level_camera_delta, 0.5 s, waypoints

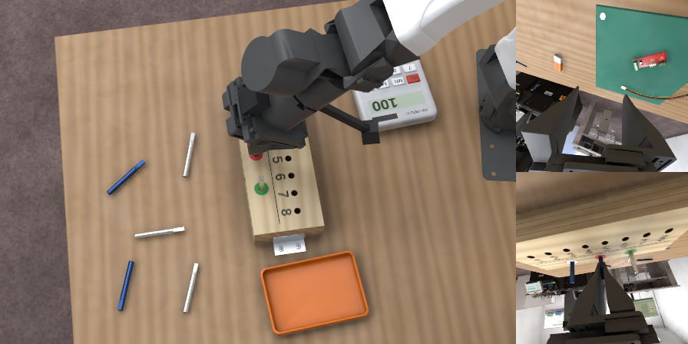R -2 984 450, -62 78 -10, 16 0 -99, 5. L 13 929 -82, -40 89 21, 1 24 -97, 75. Camera 1045, 0 92 39, 100 0 0

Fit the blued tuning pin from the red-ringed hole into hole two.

R505455505501499500495
